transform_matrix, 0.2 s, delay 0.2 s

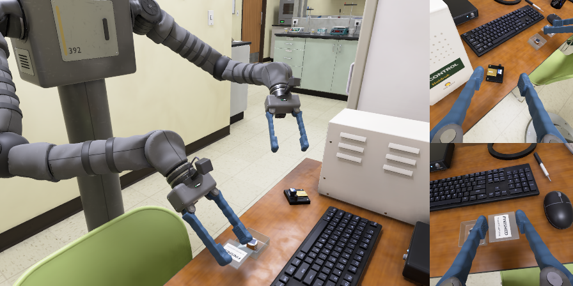R 716 -81 798, 76 5 -64, 6 -100 0, 57. L 639 272 876, 54 -53 -65, -70 -72 0, 70. Camera 998 -458 1232, -60 69 -40, 75 66 0
right matrix: 0.641 0.062 0.765 0.716 0.040 -0.998 0.048 -0.081 0.766 -0.001 -0.642 0.798; gripper: 0.057
left matrix: 0.466 -0.698 0.543 0.639 -0.458 -0.716 -0.527 0.272 0.757 -0.003 -0.654 0.876; gripper: 0.070

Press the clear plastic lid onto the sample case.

right matrix: 0.641 0.060 0.765 0.713 0.039 -0.998 0.046 -0.019 0.766 0.000 -0.643 0.813; gripper: 0.051
